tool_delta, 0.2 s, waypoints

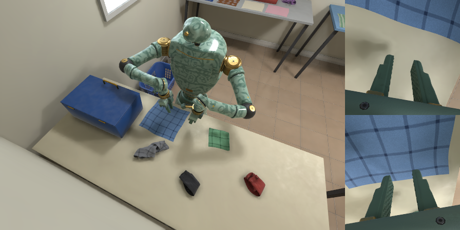R -4 856 627, 27 95 -13, 41 1 91, 29. L 137 874 551, -13 99 7, 40 -1 91, 26. Base. Camera 960, 1 83 56, 100 -1 0

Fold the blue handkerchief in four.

R507512498500502489500 L510487500500499490500 B500500500
